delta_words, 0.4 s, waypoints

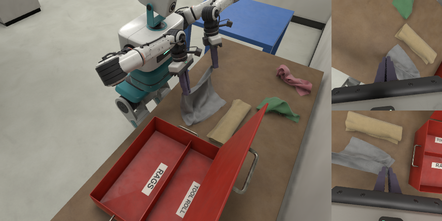R 101 732 738, 23 95 -20, -53 -5 -85, 10. L 259 732 928, 24 95 -20, 15 -24 -96, 2. Base. Camera 904, 0 76 65, 100 -1 0

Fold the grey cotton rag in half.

R left 6 down 21 away 34 tipaway 3 tipleft 3 close 4 L left 6 down 21 away 34 tipaway 3 tipleft 4 close 2 B500500500
